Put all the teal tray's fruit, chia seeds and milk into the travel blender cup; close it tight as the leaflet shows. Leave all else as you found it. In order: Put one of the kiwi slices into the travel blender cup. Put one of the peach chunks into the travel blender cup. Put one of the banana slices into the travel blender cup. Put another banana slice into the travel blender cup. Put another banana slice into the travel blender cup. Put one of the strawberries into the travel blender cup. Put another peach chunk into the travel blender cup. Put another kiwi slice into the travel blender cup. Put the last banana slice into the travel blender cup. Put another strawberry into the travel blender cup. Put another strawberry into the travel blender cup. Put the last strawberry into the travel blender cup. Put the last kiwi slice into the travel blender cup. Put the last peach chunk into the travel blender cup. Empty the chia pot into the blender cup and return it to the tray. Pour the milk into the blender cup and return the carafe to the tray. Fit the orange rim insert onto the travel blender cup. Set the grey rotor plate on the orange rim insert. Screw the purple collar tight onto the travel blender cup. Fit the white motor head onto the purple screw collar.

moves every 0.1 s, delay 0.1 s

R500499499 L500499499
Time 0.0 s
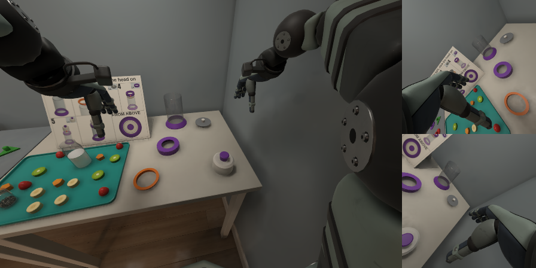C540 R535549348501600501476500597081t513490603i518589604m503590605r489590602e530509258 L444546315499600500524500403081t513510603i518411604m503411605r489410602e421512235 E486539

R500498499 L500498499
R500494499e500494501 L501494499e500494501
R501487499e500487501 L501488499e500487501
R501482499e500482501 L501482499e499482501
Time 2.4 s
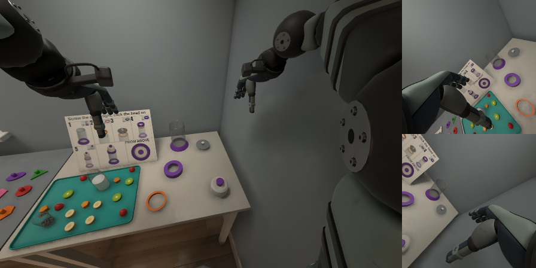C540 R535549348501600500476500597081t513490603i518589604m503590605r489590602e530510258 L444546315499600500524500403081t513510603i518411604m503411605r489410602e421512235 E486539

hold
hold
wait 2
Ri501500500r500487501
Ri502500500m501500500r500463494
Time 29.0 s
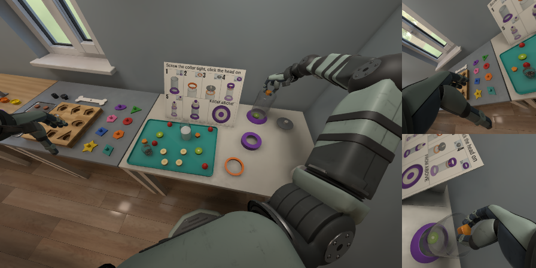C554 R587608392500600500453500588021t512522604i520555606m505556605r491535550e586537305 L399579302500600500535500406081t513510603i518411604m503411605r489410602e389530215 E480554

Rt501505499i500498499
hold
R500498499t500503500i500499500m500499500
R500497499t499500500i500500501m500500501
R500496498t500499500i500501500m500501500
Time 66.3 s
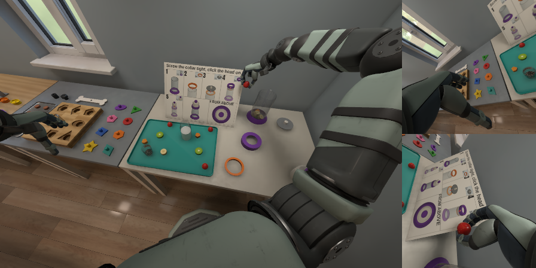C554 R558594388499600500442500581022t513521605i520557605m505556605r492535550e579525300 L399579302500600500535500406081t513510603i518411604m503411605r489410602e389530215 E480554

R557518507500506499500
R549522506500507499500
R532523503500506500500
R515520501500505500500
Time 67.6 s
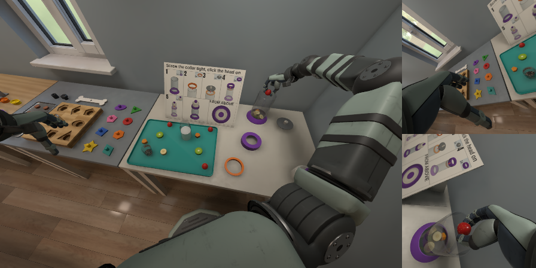C554 R587608392500600500453500588022t513521605i520557605m505556605r492535550e589538304 L399579302500600500535500406081t513510603i518411604m503411605r489410602e389530215 E480554

hold
hold
R500498499t501505499
R500497498t500502500i500499500m500499500
R500495498t500499500i500501500m500501500
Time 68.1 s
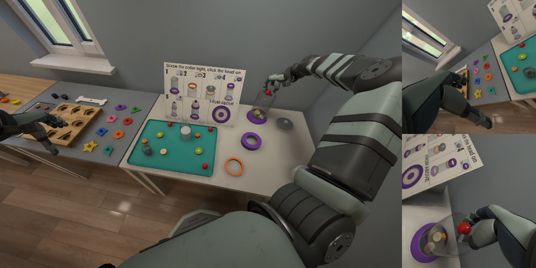C554 R587608392500600500453500588022t513521605i520557605m505555605r492535550e588538303 L399579302500600500535500406081t513510603i518411604m503411605r489410602e389530215 E480554

R500495499
R500495499t500499500i500501500m500501500
R498494498t500501500i500499500
R488489495500497500500t500499500i500501500m500501500
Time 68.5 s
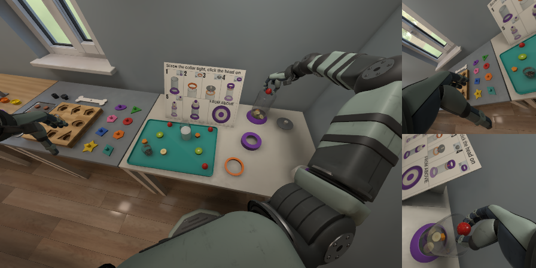C554 R587606392500600500453500588026t513520605i520558605m506557605r492535550e588537303 L399579302500600500535500406081t513510603i518411604m503411605r489410602e389530215 E480554

R475485491500493500500t500495500i500505500m500505500
R459485487500492500500t500492500i500509500m500509500r500499502
R447488483500493500500t500494500i500507500r500499504
R441491481500494500500i500503500r500499504
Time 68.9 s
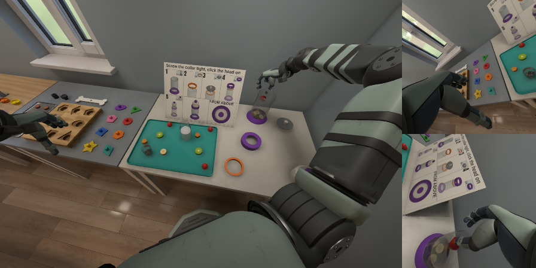C554 R573600388500600500445500584037t513514605i520564605m506563605r492534551e585531301 L399579302500600500535500406081t513510603i518411604m503411605r489410602e389530215 E480554

R441493481500494500500m500501500r500500503e483483494
R441494482500494500500r500500502e483486496
R440496482500494500500
R441497482500493501500
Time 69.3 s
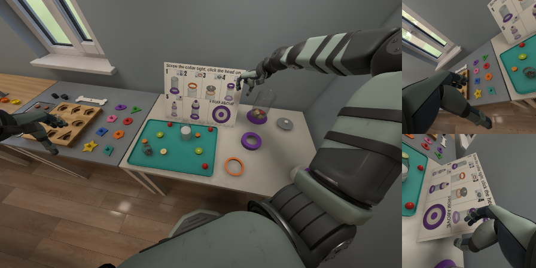C554 R547598381500600500438500578040t513513605i520566605m506565605r492534555e578522297 L399579302500600500535500406081t513510603i518411604m503411605r489410602e389530215 E480554

R441499481500493501500t500501500
R441502481500493500500
R441504482500492500500
R442507482500492500500
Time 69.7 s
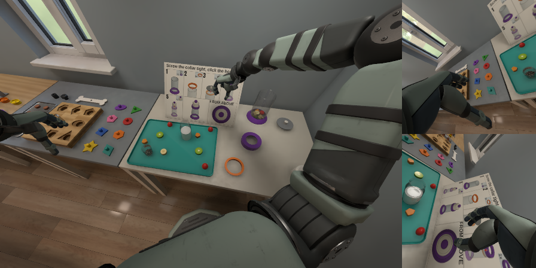C554 R520598373500600500430500571040t513513605i520566605m506565605r492534555e567518298 L399579302500600500535500406081t513510603i518411604m503411605r489410602e389530215 E480554

R441509482500493501500
R443511482500493501500
R444513482500493500500
R444516483500493500500
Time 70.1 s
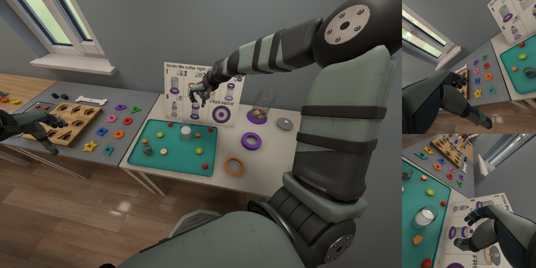C554 R494603365500600500422500562040t513513605i520566605m506565605r492534555e553518301 L399579302500600500535500406081t513510603i518411604m503411605r489410602e390530215 E480554

R444518483500493500500
R445520483500493501500
R446520484500493501500
R447522484500494500500
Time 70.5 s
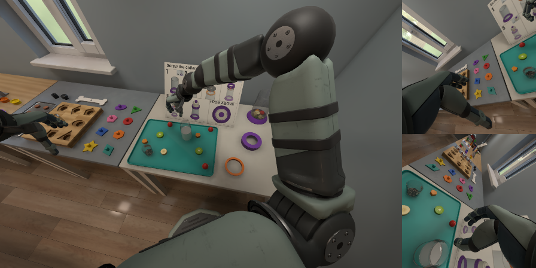C554 R469611358500600500416500554040t513513605i520566605m506565605r492534555e536523305 L399579302500600500535500406081t513510603i518411604m503411605r489410602e390530215 E480554

R446523483501494500500
R446524483501494501500
R448525484500495501500
R452527486500494500500
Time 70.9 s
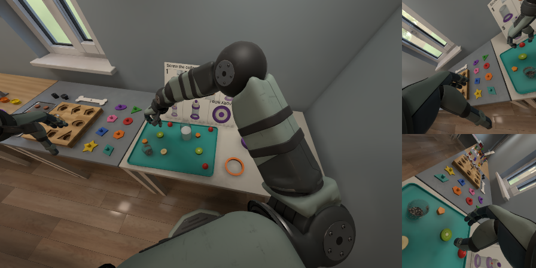C554 R444622351500600500411500546040t513513605i520566605m506565605r492534555e518533306 L399579301500600500535500406081t513510603i518411604m503411605r489410602e390530215 E480554

R456527486500493501500
R468525489500493501500
R482521494501494501500
R493512497501496500500
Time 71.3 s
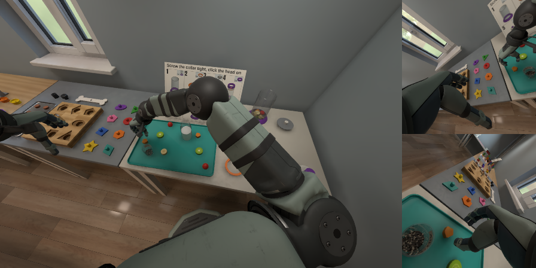C554 R427634346500600500407500537040t513513605i520566605m506565605r492534555e505548306 L399579302500600500535500406081t513510603i518411604m503411605r489410602e390530215 E480554

hold
hold
hold
hold
hold
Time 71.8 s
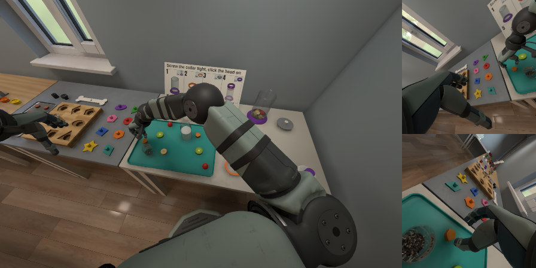C554 R426636345500600500406500534040t513513605i520566605m506565605r492534555e503552306 L399579302500600500535500406081t513510603i518411604m503411605r489410602e390530215 E480554

R502499500
R503499500
R503500500
hold
hold
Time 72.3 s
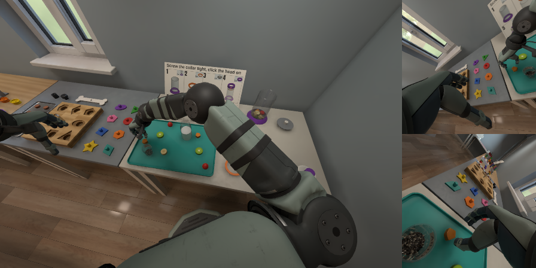C554 R426636346500600500406500534040t513513605i520566605m506565605r492534555e503552306 L399579302500600500535500406081t513510603i518411604m503411605r489410602e390530215 E480554

R501511499e502512505
R501522499e502522509
R502525499e499522506
R502521499500500501500
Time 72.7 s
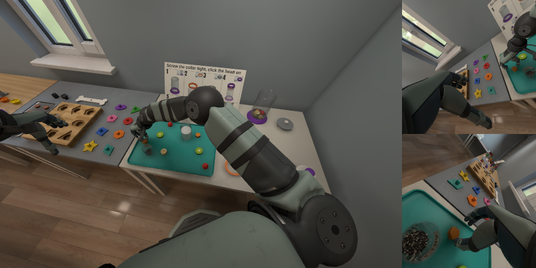C554 R426641346500600500406500534040t513513605i520566605m506565605r492534555e504556308 L399579302500600500535500406081t513510603i518411604m503411605r489410602e390530215 E480554

R501512498
hold
hold
hold
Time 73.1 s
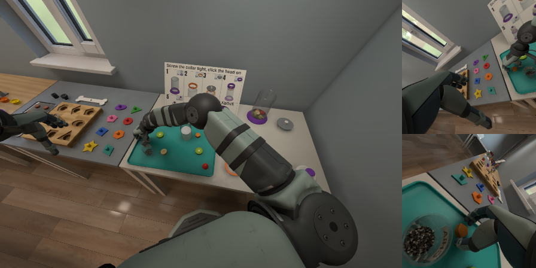C554 R426648345500600500406500534040t513513605i520566605m506565605r492534555e503561309 L399579301500600500535500406081t513510603i518411604m503411605r489410602e390530215 E480554

R501499500
R501501500
R501502499
R501503499
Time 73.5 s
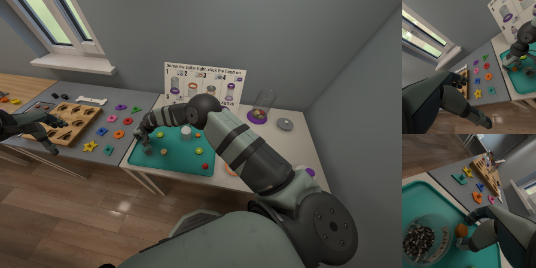C554 R426648345500600500406500534040t513513605i520566605m506565605r492534555e503561309 L399579302500600500535500406081t513510603i518411604m503411605r489410602e390530215 E480554

R502503499
R502503499
R501503499
R501503499
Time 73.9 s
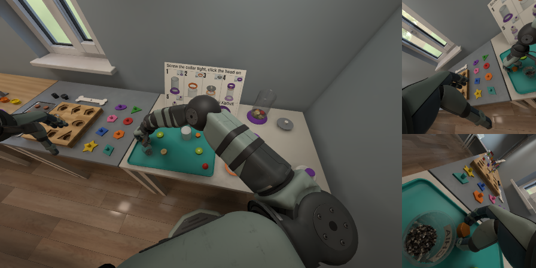C554 R426650345500600500406500534040t513513605i520566605m506565605r492534555e503562309 L399579302500600500535500406081t513510603i518411604m503411605r489410602e390530215 E480554

R502499499
hold
R501499500
hold
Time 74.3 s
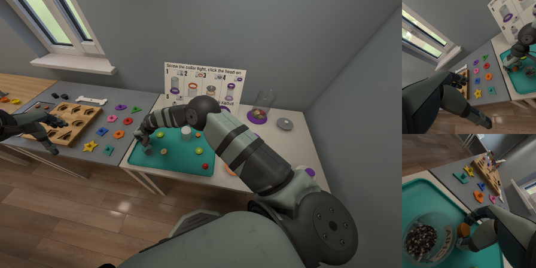C554 R426650345500600500406500534039t513513605i520566605m506565605r492534555e503562309 L399579302500600500535500406081t513510603i518411604m503411605r489410602e390530215 E480554

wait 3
R501498499t500502500i500498500m500498500
R501498499500499500500t500506500i500494500m500494500
Rt500509500i500491500m500491500
Rt500511500i500489500m500492500
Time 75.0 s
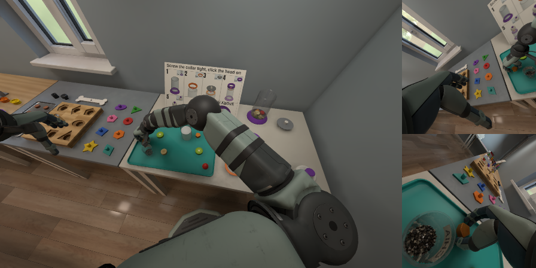C554 R426649345500600500406500534033t513516605i520562605m506562605r492534555e503562309 L399579302500600500535500406081t513510603i518411604m503411605r489410602e390530215 E480554

Rt500505500i500494500m500494500
Rt500501500i500499500m500499500
Rt500505498i499499499m500497498r500500499
Rt501507498i499498499r500500498
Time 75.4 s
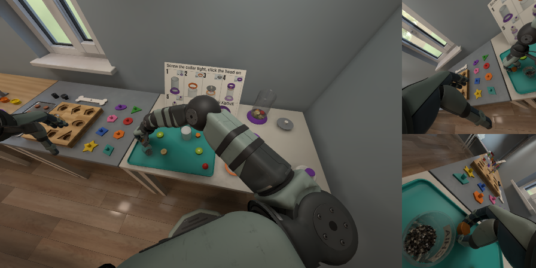C554 R426649345500600500406500534024t513520605i520556606m506557606r492534555e503562309 L399579302500600500535500406081t513510603i518411604m503411605r489410602e390530215 E480554

Rt501508498i499496499m500495498
Rr500500498
Rr500500498
Rr500500498
Rr500500498
R502497499500501500500
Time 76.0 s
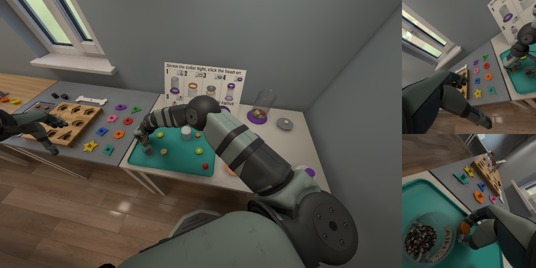C554 R426649345500600500406500534022t513522604i520555605m506556605r492534552e503562309 L399579301500600500535500406081t513510603i518411604m503411605r489410602e390530215 E480554

R503488499500502500500
R505477500500504500500t500507499m499497500r500501499
R515465504500506500500
R526458507500507500500
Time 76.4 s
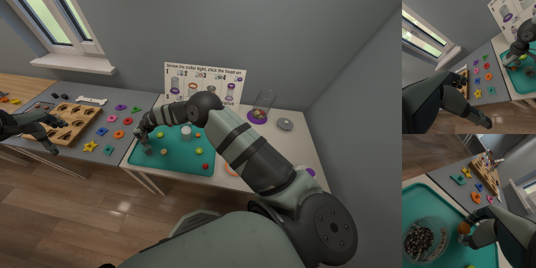C554 R427644345500600500407500537022t513522604i520555605m506556605r492534550e504558308 L399579301500600500535500406081t513510603i518411604m503411605r489410602e390530215 E480554

R538457510500507500500
R547461512500507500500
R551466514500507500500
R554470515500506499500
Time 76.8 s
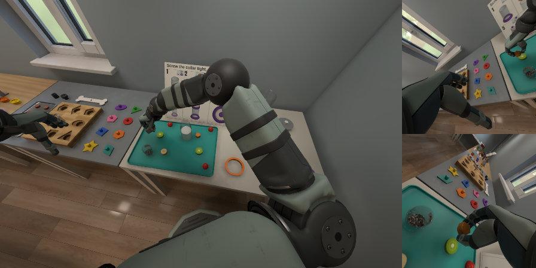C554 R442627350500600500412499547021t512522605i520556605m505556606r492535550e516539309 L399579302500600500535500406081t513510603i518411604m503411605r489410602e390530215 E480554

R555473515500506499500
R556475515499506500500
R556477515499506500500
R557478516500506500500
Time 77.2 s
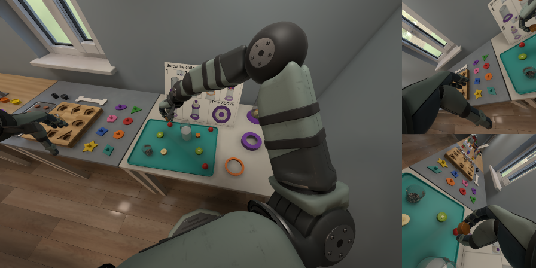C554 R466615357500600500417500555021t512522605i520556605m505556606r492535550e534526307 L399579302500600500535500406081t513510603i518411604m503411605r489410602e390530215 E480554

R557479516500506500500e541490494
R557481516500507499500e540493494
R559484517500507499500e537494492
R559486516500507500500
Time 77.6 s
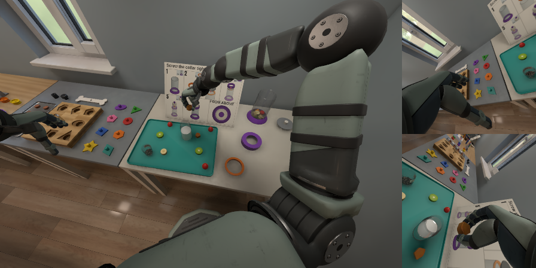C554 R491605364500600500423500563021t512522605i520556605m505556606r492535550e553521304 L399579301500600500535500406081t513510603i518411604m503411605r489410602e390530215 E480554

R560488516500507500500
R559490517500507500500
R559493517500507500500
R560495517500507499500
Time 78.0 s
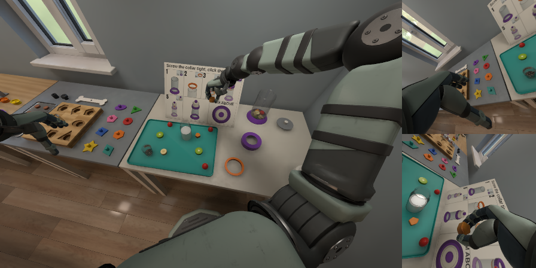C554 R517600372500600500430500571021t512522605i520556605m505556606r492535550e568520300 L399579302500600500535500406081t513510603i518411604m503411605r489410602e389530215 E480554

R560497517500507499500
R559499517500507500500
R559502517500506500500
R560503517501505500500
